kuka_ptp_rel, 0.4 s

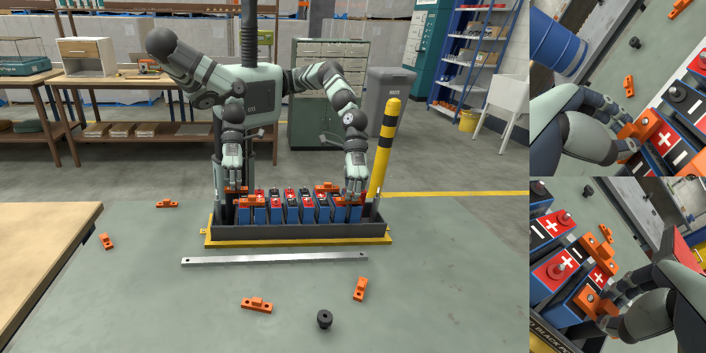R joints 141 38 36 129 68 17 19, 465 -289 141, 2 -4 -100, 85 -52 4, 13, tips 12 25 104, 20 51 105, 5 51 106, -8 35 48. L joints 109 -9 44 44 28 -25 -43, 675 -54 142, 1 -1 -100, -84 54 -2, 13, tips 13 -25 105, 20 -51 106, 4 -51 106, -9 -36 47. Torso joints 786. Base. Camera 1135 -635 572, -74 49 -47, 54 84 2

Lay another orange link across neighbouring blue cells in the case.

R: PTP_REL {A1 4.20, A2 0.32, A3 0.93, A4 -0.31, A5 1.28, A6 -4.45, A7 -1.66}
R: GRIP(28.2)
R: SET_thumb({thumb_x 0.4, thumb_y -5.6, thumb_z 0.0})
R: SET_index({index_x -0.1, index_y 6.8, index_z 0.0})
R: SET_middle({middle_x 0.0, middle_y 6.3, middle_z 0.0})
R: SET_ring({ring_x 0.0, ring_y -1.0, ring_z 6.3})
L: PTP_REL {A1 2.30, A2 -0.18, A3 0.03, A4 -0.41, A5 0.81, A6 -2.36, A7 0.39}
L: GRIP(28.4)
L: SET_thumb({thumb_x 0.0, thumb_y 5.5, thumb_z 0.0})
L: SET_index({index_x 0.0, index_y -6.3, index_z 0.0})
L: SET_middle({middle_x 1.0, middle_y -7.6, middle_z -0.5})
L: SET_ring({ring_x 0.1, ring_y 1.8, ring_z 6.3})
